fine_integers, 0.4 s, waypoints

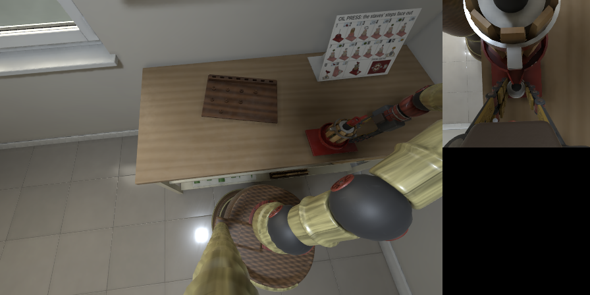R 505 -322 53, -8 23 -97, 94 34 0, 39. Base. Camera 31 201 779, 35 8 -93, 23 -97 0
50505,-32219,5298,-16856,-24016,-2092,3923,0,0,0

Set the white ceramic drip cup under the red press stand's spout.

50473,-32177,4965,-16871,-23966,-2140,5538,4,50,2
